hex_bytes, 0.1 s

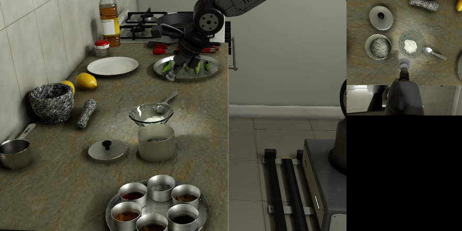R -25 426 1040, -49 85 18, -22 -32 92, 40. Camera 607, -2 46 89, 100 4 0

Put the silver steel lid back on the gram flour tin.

8CE7C98AD87E7787E8000
